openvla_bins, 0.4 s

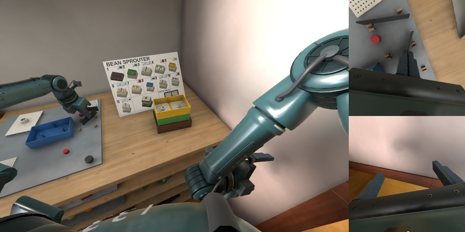R 249 170 400, 91 8 40, 24 -90 -37, 110. L -429 -2 668, 7 57 82, 97 16 -19, 1. Base. Camera 487, 0 -74 -67

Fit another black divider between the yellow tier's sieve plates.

128 128 128 128 128 128 255 159 96 98 126 120 121 0 128 128 128
